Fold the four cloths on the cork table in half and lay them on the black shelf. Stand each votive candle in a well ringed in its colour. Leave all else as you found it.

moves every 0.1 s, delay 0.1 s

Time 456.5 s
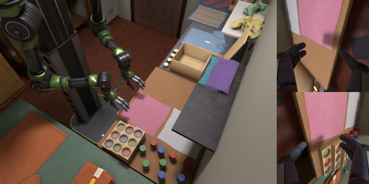C554 R473754408557574465563433462089t500446646i512552647m488553647e368698421 L498755450557574466436567538090t500554646i512447647m488447647e433697537

hold
hold
hold
hold
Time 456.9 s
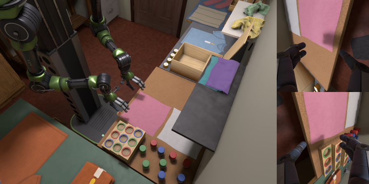C554 R473755407557574465563433461089t500446646i512552647m488553647e368698420 L497755448557574466436567538090t500554646i512447647m488447647e433697537

hold
hold
hold
R500504502499500499500t500508500i500496500m500495500 L500504502499500499500t500495500i500508500m500505500
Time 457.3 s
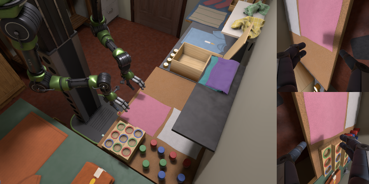C554 R473755407557574465563433461089t500446646i512552647m488553647e368698420 L498755449557574466436567538090t500554646i512447647m488447647e433697537

R498507503t500510500 L499507503499500498500i500510500
R496512504498500497500t500504500i500496500m500495500 L496512505498500497500t500495500i500505500m500505500
R494516505497500496500t500504500i500495500m500495500 L496516505497500496500t500495500i500505500m500505500
R493520504497500495500i500495500m500495500 L495520505497500495500t500495500m500505500
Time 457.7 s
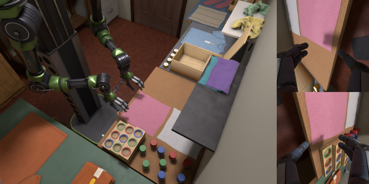C554 R472756407558573465562432462078t500454646i512549647m488549647e367698420 L497756449559573465437568537080t500549646i512455647m488451647e432697539

R494522504496499494500m500495500 L496522504496500494500t500497500m500502500
R496523503496499494500t500503500i500498500m500498500 L497524503496500494500t500489499i500509499m500508500
R498524503496499494500t500509499i500494500m500494500 L499524503496500493500t500496500i500503500m500503500
R501525502496500494500t500502500i500498500m500498500 L501525501496501494500t500500501i500499500m500501500
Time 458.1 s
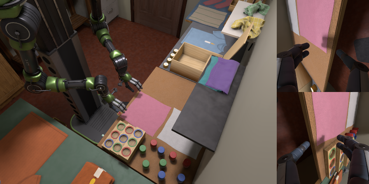C554 R470762408563568462558426465071t500456646i512545647m488544647e363697418 L495762450563568463442574535070t500544645i512458647m488456647e432696543

R503526500496500494500t500498500m500499500 L503526501496501494500t500504500
R505526499497500494500m500502500 L506526499496500494500t500503500
R506524498497499494500t500497500 L508524497496500495500
R509519496497500495500m500501500 L513519494497500496500
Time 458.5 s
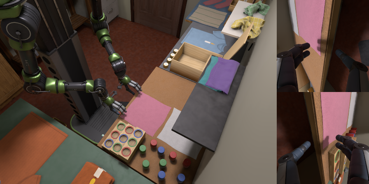C554 R470770408568561459553421469068t500457646i512542647m488542647e362696417 L495770450568561459448579531069t500544646i512458647m488457647e433695544

R511514495498500496500 L516515492498500497500
R511511496 L516512492
R508511497499500499500 L513511495499500498500
R505512499 L508511498
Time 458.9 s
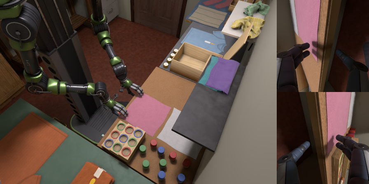C554 R473774406571556458548417471069t500456646i512542647m488543647e365697418 L499775448571557458451582529070t500544645i512457647m488457647e434697540

R503511500 L505511499
R501509501
hold
Lm500501500
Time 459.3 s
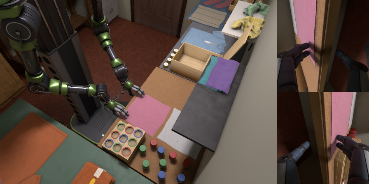C554 R474777406571555457548417472071t500456646i512543647m488544646e366698418 L500777447572555457453583528071t500544645i512456646m488456646e435697538

hold
Rm500497500 Li500502500
Rm500496500 Lm500502500
Ri500497500 L502504501i500503500m500503500
R500504502 L501504502
R499504502m500495501 L499504503
R498504503i500496500 L498504503m500504501
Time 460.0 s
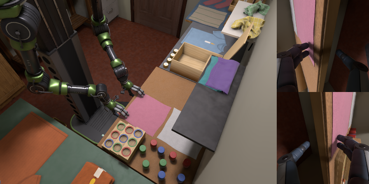C554 R474778406572555457547417472072t500456646i512545647m488545646e366698418 L500778447572555457453584528072t500544645i512455646m488455646e435697538

R497504504m500494501 L497503504i500504501
R496504504i500495500m500493500 L497503504i500505500
R496504504i500494500m500492500 L497504505i500506500m500506500
R496504504m500491500 L497504505i500507500m500507500
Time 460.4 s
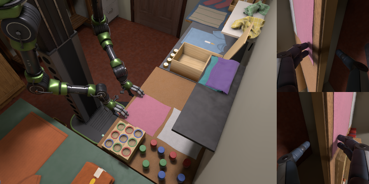C554 R473778406571555457547417471073t500456646i512546647m488547647e366697418 L499778447572555457453583528073t500544645i512454647m488454647e435697539

R495504504i500493500m500490499 L497504505i500507500m500508500
R495504504i500492500m500489499 L497504505i500508500m500509499
R495504504 L497504506
R495505504i500491499m500488499 L496504506m500510499
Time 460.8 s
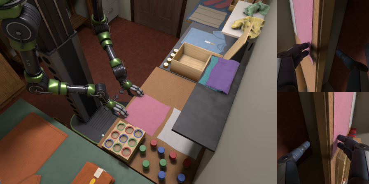C554 R472778407572555457547417471073t500456646i512546647m488546647e365697417 L498778448572555457453584528073t500544645i512455647m488454647e435697540

R494505504m500488499 L496504506i500509499m500510499
R494505504i500490499m500487499 L496504506m500511499
R493504504 L496504506i500510499
R493504504m500486499 L496504506m500511499
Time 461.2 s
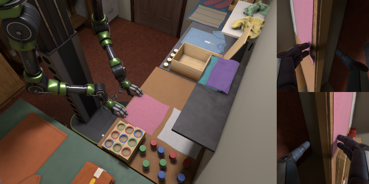C554 R471778408572555457547417472072t500456646i512545646m488546647e364697417 L497778449572555457453584528072t500544645i512455647m488455647e435696541

R493505504i500490499 L496504506m500511499
R494505504i500490499m500485498 L496504506m500511499
R494505504i500489499 L496504506i500510499m500512499
R494504504 L496504506
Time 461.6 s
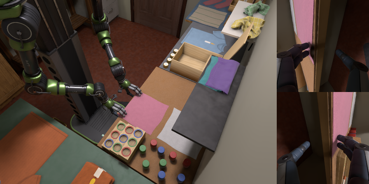C554 R470778408572555457547416472072t500456646i512544646m488545647e364697416 L495777450572555457453584528071t500544645i512456646m488456646e435696543

R493505504i500489500m500484499 L496505506i500510500
R493505504 L496505507
R493505504 L496504507m500512499
R493505504 L496504507
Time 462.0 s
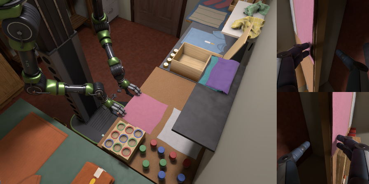C554 R469777409572555457547416472071t500456646i512544647m488544646e363696416 L494777450572555457453584528071t500544645i512456647m488456646e435696544

R493505504i500489499m500484498 L496504507
R493505504 L496505506
R493505504 L496505506
R493505504 L496504506
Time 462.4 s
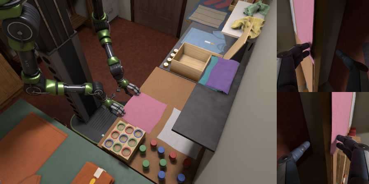C554 R468777410572555457547416472070t500456646i512543647m488544646e362696415 L493777451572555457453584528070t500544645i512457647m488457646e435695545

R493505504m500484499 L496504507i500510499
R493505504 L496504507m500512500
R493505504 L497504506
R493505504 L497504506
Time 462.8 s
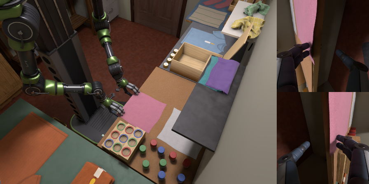C554 R467777411572555457547416472070t500456646i512543647m488543646e361696414 L491777452572555457453584528070t500544645i512457647m488457647e435695546

L497504506m500512499
Li500509499
hold
Li500508499
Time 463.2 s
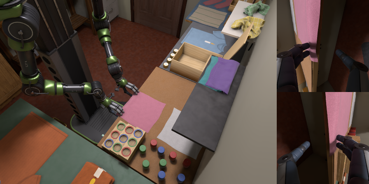C554 R466777411572555457547416472070t500456646i512543646m488543647e361696414 L490777452572555457453584528069t500544645i512458646m488457647e436694548

hold
Ri500490500m500483499
R497504502t500502500i500493500m500489499 Lt500497500i500506500m500508499
R497503502t500505500i500498500m500497500 L501503503t500495500i500502500m500502500
R498501501i500499500m500499500 L502501503i500501500m500501500
R500499500t500505500i500499500m500499500 L503499502t500495500i500501500m500501500
R502497500t500505500i500499500m500499500 L504497501t500495500i500501500m500500499
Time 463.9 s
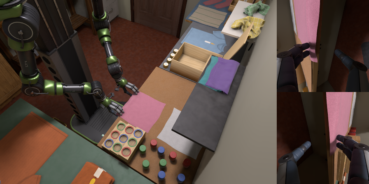C554 R465777411571555457548417472067t500459646i512544647m488544647e360696413 L490777453572555457453583528066t500540646i512457647m488457647e436694548

R503497500t500505500i500500499m500501500 L505497500t500495500m500500499
R504497500t500505500i500501500m500501500 L506497499t500495500m500499500
R504498499t500505500 L506498499t500495500
R504498499t500505500 L505498499t500495500
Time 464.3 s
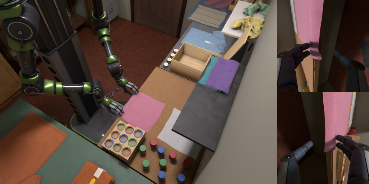C554 R465776411571556457548417471061t500465646i512543646m488544647e360696414 L491776453572556458452583529060t500535646i512458647m488457646e435694548

R504498500t500505500 L505499499t500495500
R504498500t500505500 L505499499t500495500
R504498500t500505500 L505498499t500495500
R504498500t500505500 L505498499t500495500
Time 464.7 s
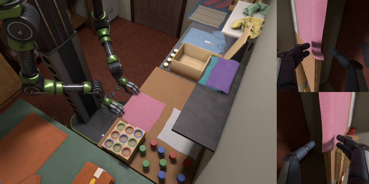C554 R466774410571556457548417471056t500470646i512544647m488544647e360696414 L492774452571556458452583529055t500529646i512458647m488456647e435694547

R504498500t500505500 L505498499t500495500
R504498500t500505500 L505498499t500495500
R503498500t500505500 L504498500t500495500
R502498500t500505500 L503498500t500495500
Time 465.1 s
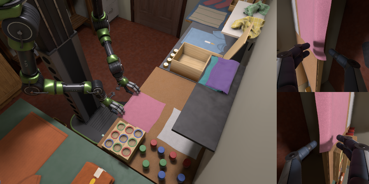C554 R467773410571556457548417471050t500476646i512544647m488544647e360696415 L492773452572556458452583528049t500523646i512458647m488456647e434694547

R501498501t500505500 L502498500t500495500
R501498502t500505500 L501498500t500495500
R501498502t500505500 L501498500t500495500
R501498502t500505500 L501498500t500495500
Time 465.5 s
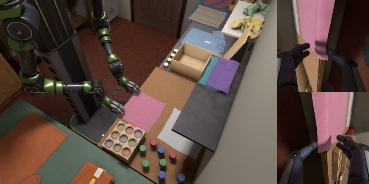C554 R467772410571556457548417471045t500482646i512544647m488544647e360696415 L492772451572556458452583529043t500517646i512458647m488456647e434694547

R501498501t500505500 L501498500t500495500
R501498501t500505500 L501498500t500495500
R501498501t500505500 L501498500t500495500
R500498502t500505500 L501499500t500495500
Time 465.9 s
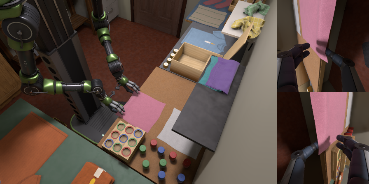C554 R467771410571556457548417471039t500488646i512544647m488544647e360695414 L492770451572555458452583528037t500512646i512458647m488456647e434694548

R500499502t500505500 Lt500495500
Rt500505500 Lt500495500
R501501501t500505500 L502501501t500495500
Lt500498499i500502500m500502500
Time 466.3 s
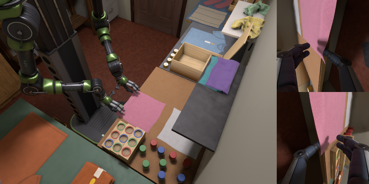C554 R467770410571556457548417471033t500494646i512544647m488544647e359695414 L491770451572556458452583528032t500506646i512458647m488456647e435694548

Rt500505498i500495500m500495500 Lt500492496i500508500m500509500
Rt500502500i500498500m500498500 Lt500498500i500505500m500505500
Rt500502500i500495500m500495500 Li500505500m500505500
Ri500495500m500495500 Li500505500m500505500
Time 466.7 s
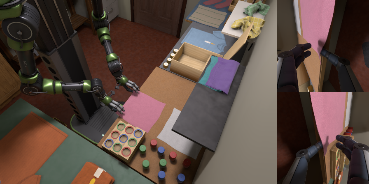C554 R467770410571556457548417471026t500499645i512541647m488542647e359695414 L491770451572556458452583529020t500500644i512463647m488462647e435694548

Li500505500
Ri500495500m500495500 Li500505500m500505500
Ri500495500m500495500 Li500505500m500505500
Ri500495500m500495500 Li500505500m500505500
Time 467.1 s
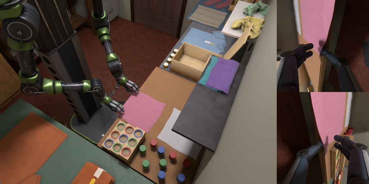C554 R467770410571556457548417471021t500499646i512537647m488537647e359695414 L491770451572556458452583528018t500502646i512468647m488466647e435694548

Ri500495500m500495500 Li500505500m500505500
Ri500495500m500495500 Li500505500m500505500
R502502502i500495500m500495500 L504502501i500505500m500505500
Ri500495500m500495500 L505502502i500505500m500505500
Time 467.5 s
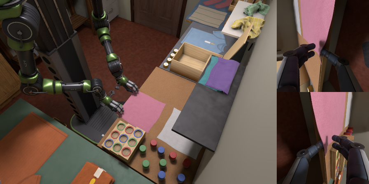C554 R467770410571556457548417471015t500499646i512531647m488532647e359695414 L491770451572556458452583528012t500502646i512473647m488471647e435694548

Ri500494500m500494500 Li500505500m500505500
R502502502i500494500m500494500 Li500505500m500505500
Ri500494500m500495500 Li500505500m500505500
Ri500494500m500494500 Li500505500m500505500
